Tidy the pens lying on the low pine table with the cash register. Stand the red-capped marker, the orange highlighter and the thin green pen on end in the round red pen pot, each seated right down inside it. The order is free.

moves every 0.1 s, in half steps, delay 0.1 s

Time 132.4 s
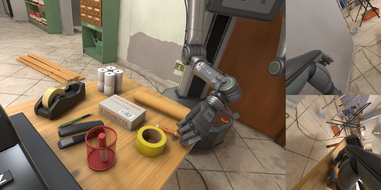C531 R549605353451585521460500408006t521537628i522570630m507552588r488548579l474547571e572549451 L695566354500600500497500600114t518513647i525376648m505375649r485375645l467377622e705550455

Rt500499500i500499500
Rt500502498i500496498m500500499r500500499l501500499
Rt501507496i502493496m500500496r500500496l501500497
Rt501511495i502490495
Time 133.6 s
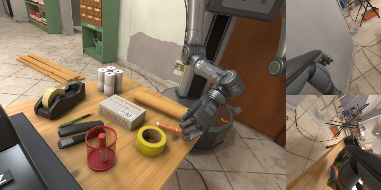C531 R548596353453587518461498408004t521538627i522568629m508552577r489549569l475548563e572550453 L695566354500600500497500600114t518513647i525376648m505375649r485375645l467377622e705550455

R449414510467500476500t500506498i501494498m500501498
R436410502464500471500t501507497i501493497m500502499r499501498l500501499
R427410492463502466500t501508497i501492496m500501499r500502499l500501499
R420412482464504462500t501509496i502491495
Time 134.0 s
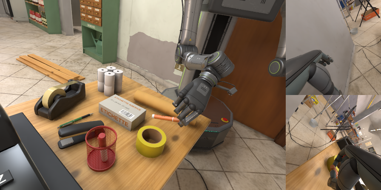C531 R541585354464593503460488409005t521538628i522568630m508553575r488550567l474549561e565552459 L695566354500600500497500600114t518513647i525376648m505375649r485375645l467377622e705550455

R413418472467504459500t501511496i502490495
R409424465469502458500t501511495
R405428461470500457500t501510496
R404430456472500455500t501511495i502489494
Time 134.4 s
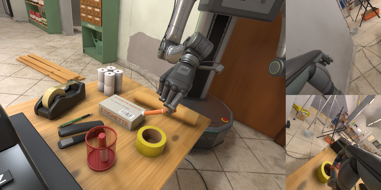C531 R527571347487598484454480413004t521539628i522568630m508554575r488551567l474549560e534550460 L695566354500600500497500600114t518513647i525376648m505375649r485375645l467377622e705550455

R399430455474502453500
R398430453477504453500
R398428453480506450500
R399430452483508450500
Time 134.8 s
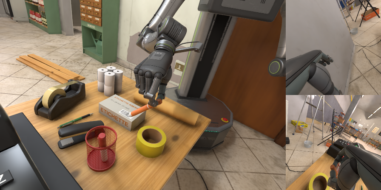C531 R512561339511595472448481417004t521539628i522568630m508554575r488551567l474549560e505538459 L695566354500600500497500600114t518513647i525376648m505375649r485375645l467377622e705550455

R402432452483510450500
R405438452486512450500
R409448454486514450500
R412456454487516452500
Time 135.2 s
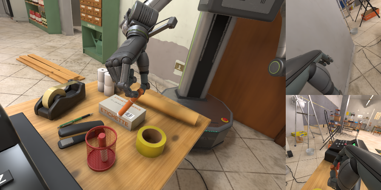C531 R499551331534586463440490421004t521539628i522568630m508554575r488551567l474549560e486523457 L695566354500600500497500600114t518513647i525376648m505375649r485375645l467377622e705550455

R416470455487520452500
R422480458487520454500
R432492463488520459500
R441502470488518464500
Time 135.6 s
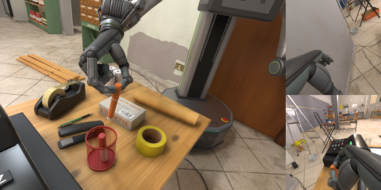C531 R488547325550574455432501426004t521539628i522568630m508554575r488551567l474549560e481517455 L695566354500600500497500600114t518513647i525376648m505375649r485375645l467377622e705550455

R454508477491516470500
R465510483494514479500
R479508490496510487500t501509496i502491495
R489504494t500506498i501494497
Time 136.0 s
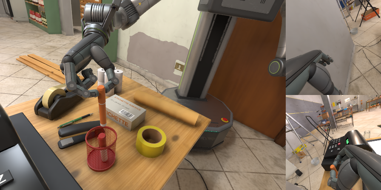C531 R481548321557564448427509432004t521539628i522568630m508554575r488551567l474549560e480515453 L695566354500600500497500600114t518513647i525376648m505375649r485375645l467377622e705550455

Rt500505498i501495497
R499498501499502499500
R501498501
hold
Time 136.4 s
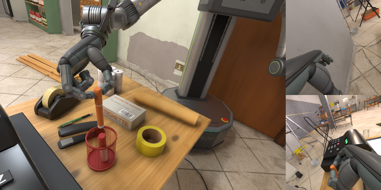C531 R480549320557562446426510433005t520538628i522568630m508554575r488551567l474549560e480515452 L695566354500600500497500600114t518513647i525376648m505375649r485375645l467377622e705550455

hold
hold
hold
R503494503
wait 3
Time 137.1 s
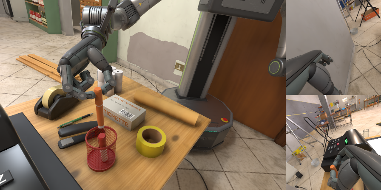C531 R480549320557562446426510433005t520538628i522568630m508554575r488551567l474549560e480515452 L695566354500600500497500600114t518513647i525376648m505375649r485375645l467377622e705550455

hold
R501512499
R499528496
R497546494
R497556494
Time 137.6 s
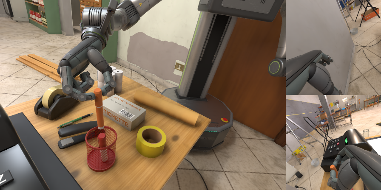C531 R480551320557562446426510433005t520538628i522568630m508554575r488551567l474549560e482517451 L695566354500600500497500600114t518513647i525376648m505375649r485375645l467377622e705550455

R495568494
R496580493t501506498i501494497
R495588491t501507497i501493496
R497590491t501508497i501492496
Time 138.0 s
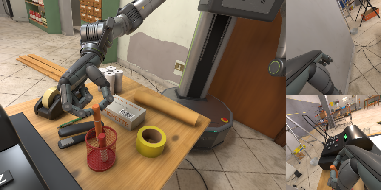C531 R479561319557562446427510433005t521538628i522568630m508554575r488551567l474549560e485519449 L695566354500600500497500600114t518513647i525376648m505375649r485375645l467377622e705550455

R496582493t501509496i502491495
R497568494t501510496i502490495
R497548497t501511495i502489494
R497532497
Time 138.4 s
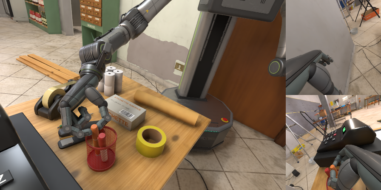C531 R479576317558562446427510433004t521539628i522568630m508554575r488551567l474549560e492523443 L695566354500600500497500600114t518513647i525376648m505375649r485375645l467377622e705550455

R496516496504500499500
R496506493506500497500
R497500497506500497500t501507497i502492496
Rt501505498i501495497
